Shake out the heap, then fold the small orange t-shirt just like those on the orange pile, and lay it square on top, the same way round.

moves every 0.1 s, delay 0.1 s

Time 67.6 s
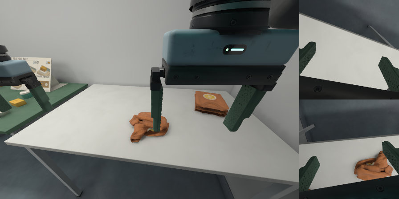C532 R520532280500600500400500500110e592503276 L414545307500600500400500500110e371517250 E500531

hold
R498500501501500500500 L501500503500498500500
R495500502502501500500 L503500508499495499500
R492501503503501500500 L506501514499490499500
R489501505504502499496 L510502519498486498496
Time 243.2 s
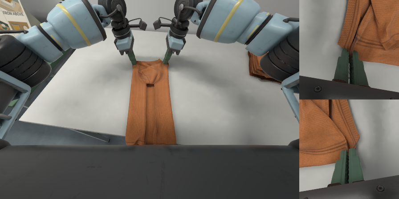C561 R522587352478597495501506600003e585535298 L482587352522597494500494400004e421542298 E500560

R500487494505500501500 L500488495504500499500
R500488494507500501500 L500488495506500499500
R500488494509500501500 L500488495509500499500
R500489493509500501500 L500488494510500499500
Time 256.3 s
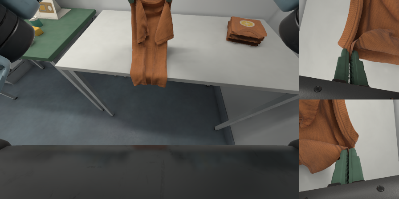C561 R522540392466578553501444583003e575517297 L483539392534578553500556417004e431521299 E500560

hold
hold
hold
hold
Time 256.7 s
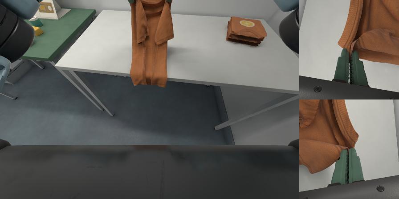C561 R522539392466578553501444583003e575517297 L483539392534578553500556417004e431521299 E500560

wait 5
R500502505502499500500 L500502506502500500500
R500503510505499500500 L500504511505500500500
R500503511507500500500 L500504511507500500500
R500502507507501500500 L499502507507500500500
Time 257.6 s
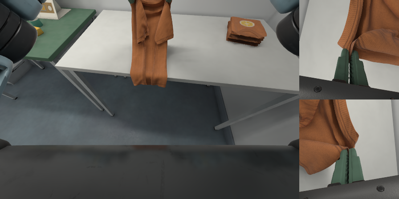C561 R522540394465576555500441581003e575518297 L483540394535576555500559419004e432522299 E500560

R500501501 L499500501
R500500496502500500500 L500500496502500500500
R501500490 L500500490
R500501483501500500500 L500502484501500500500
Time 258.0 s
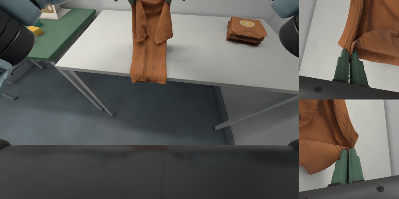C561 R522541395466572561500436577003e579519297 L483541395535572560499564423004e428524299 E500560

R500503475501500500500 L499503476501500500500
R500504470501499500500 L500504470501500500500
R500504468501499500500e529494489 L500505468501500500500
R500505468501500500500 L500505469501500500500
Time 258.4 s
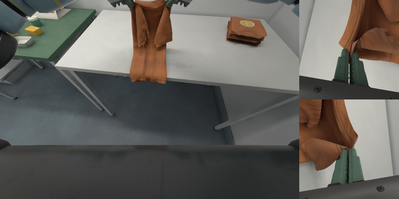C561 R522542385466571562500434575003e590518294 L483542385534571562500566425004e416526297 E500560

R500505470501500500500 L499505471501500500500
R500505473502500500500 L500504473501500500500
R500505474 L500505474502500500500
R500505474501500500500 L500505475
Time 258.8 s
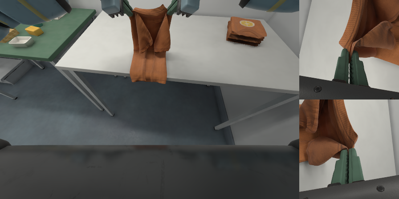C561 R522544372466569564500432573003e600517289 L483544372534569563500568426004e406528293 E500560

R500505474501500500500 L500505475501500500500
R500505475501500500500 L500504475501500500500
R500505476502500499500 L499505475502500500500
R500505477 L500505477
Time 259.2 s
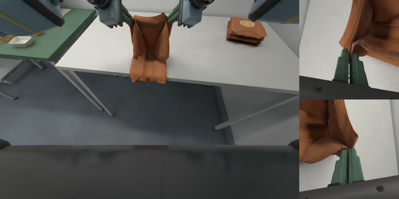C561 R522546361466567565501431572003e607517286 L483546361534568565500569428004e400530290 E500560

R500503486 L500503486501500500500
hold
R500500500
hold
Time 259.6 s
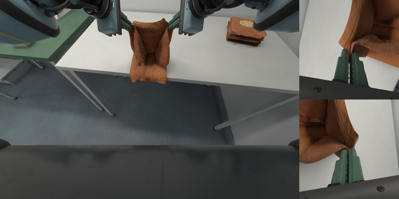C561 R522547354466567566500430571003e609517284 L483547354534566566500571429004e396531289 E500560

hold
hold
hold
hold
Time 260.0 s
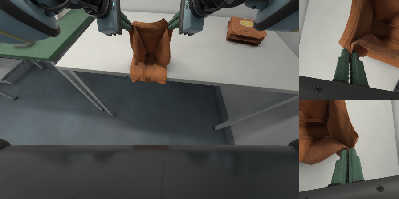C561 R522547354466567566500430571003e609517284 L483547355534566566500571429004e397531289 E500560

hold
hold
hold
hold
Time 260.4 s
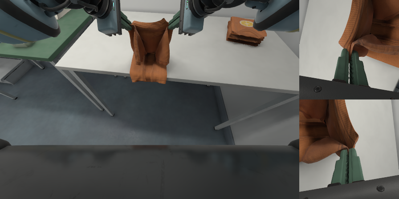C561 R522547354466567566500430571003e609517284 L483547355534566566500571429004e397530289 E500560

hold
hold
hold
hold
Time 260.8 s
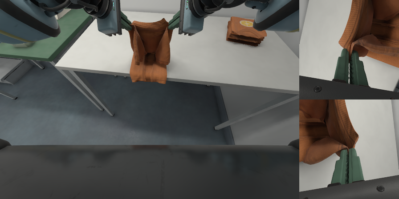C561 R522547354466567566500430571003e609517284 L483547355534566566500571429004e397530289 E500560

hold
hold
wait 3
R494503499501500500500 L494502499e494497496
R488505498 L488505498501500500500
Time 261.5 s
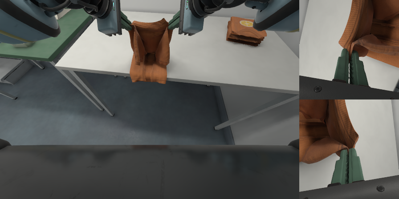C561 R522547354466567566500430571003e609517284 L483547355534566566500571429004e397530289 E500560

R488507497501500500500 L488507498
R491509497502500500500 L491510498501500500500
R496512496e499502501 L496512497502500500500
R498514496502500500500 L498514496503500500500
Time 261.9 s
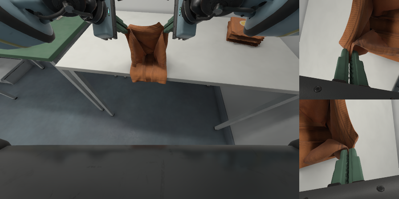C561 R518551353466566568500428570003e607518286 L478551354534566567500572430004e392532286 E500560

R500515496503500500500 L499515496
R501516495 L500515496502500500500
R504515494502500500500 L504515496503500500500
R507513494503500500500 L508513495503500500500
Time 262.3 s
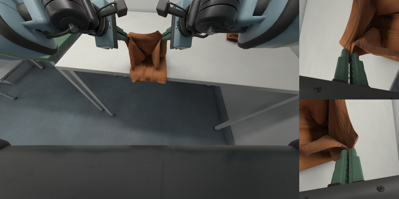C561 R517557351466563570500426567003e608521286 L478557352535563569500574433004e390536285 E500560

R510512494 L510512494502500500500
R510512493502500500500 L509511494502500500500
R506512492502500500500 L506512493502500500500
R502511492502500500500 L503511493502500500500
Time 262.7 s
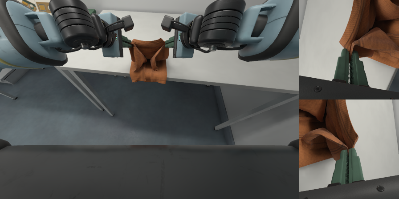C561 R521562348466561572500424565003e612525284 L481562349535561571500576435004e391539285 E500560

R501511491502500500500 L500511492502500500500
R501511491 L500512491502500500500
R501511490501500500500 L500511491
R500510490502500500500 L500510491501500500500
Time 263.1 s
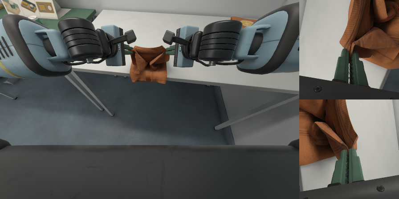C561 R521567345466559573500422563003e614528284 L482567346535559573500578437004e390543285 E500560

R500506494e502501499 L500506494
hold
hold
hold
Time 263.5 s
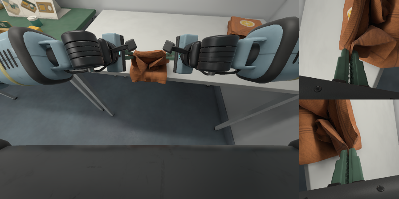C561 R522570342466558574500421561003e615529283 L482570343535558574500579438004e390545284 E500560

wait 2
L500500500501500500500
R499503497 L499503497
R499506494 L499506494
R500509491 L500509491e498502498
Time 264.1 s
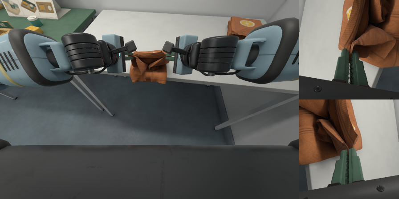C561 R521571341466558574500421561003e615530283 L482571342535558574500579438004e389545284 E500560

R501511489501500500500 L500511489501500501500
R500513487 L499512487
R500513487501500500500 L499513487501500500500
R500513487 L499513487
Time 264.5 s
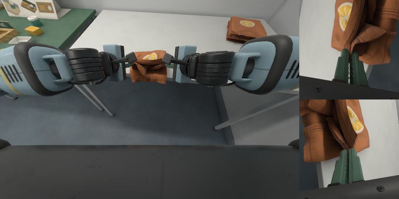C561 R521575336466557575500421561003e615533283 L482575337535557574499579439004e388547283 E500560

R500512488501500500500 L499513488501500500500
R499512487 L500513487501500500500
R499512487501500500500 L500512487501500500500
R500511489 L500510489501500500500
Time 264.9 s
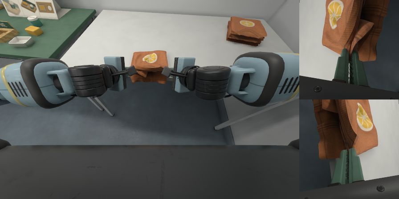C561 R521581330466556575500420560003e616538283 L482581332535556575500580440004e387552281 E500560

R500509491 L500509491
R500507493 L499507493501499500500
R499505495501500500500e499501501 L499505495
R500503497 L500503497
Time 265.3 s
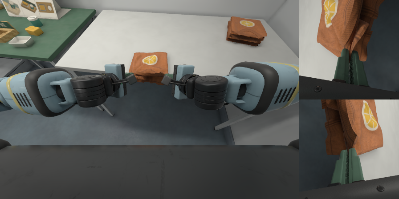C561 R521584327466556576500419559003e616541283 L482584328534555576500581441004e387555280 E500560

hold
hold
R500500500
hold
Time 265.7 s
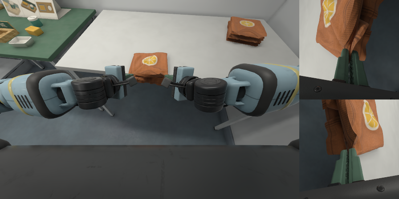C561 R521585326466555576500419559003e616541283 L482585328534555576500581441004e387556280 E500560

hold
hold
hold
hold
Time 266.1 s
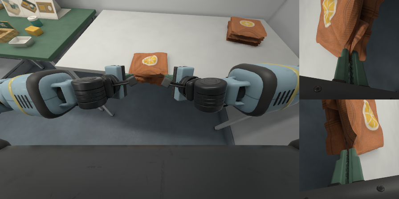C561 R521585326466555576500419559003e616541283 L482585328534555576500581441004e387556280 E500560

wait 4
R499500497 L499500499
R498501494499500500500 L498501498499500500500
R498501493 L498501497
R499502494499500500510 L498501498499500500510
R499503495499500500508 L499503497499500500506
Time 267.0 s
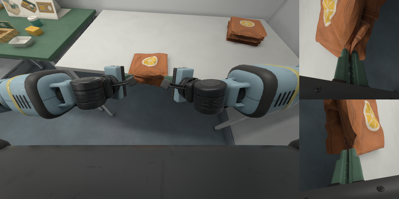C561 R520585324466556576500420559003e615541283 L481585327534556575500580440004e386555279 E500560

R500504496499500500513 L500504497500500500510
R500504497 L500504497
R500503498 L500503498
L500502498
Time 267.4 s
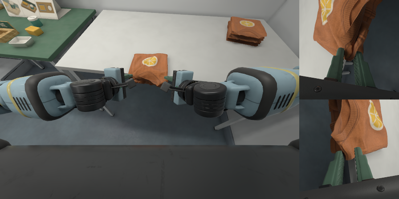C561 R520587322466557575500420560020e615542283 L481587326534556575500580440020e386556279 E500560

L500501499
hold
hold
hold
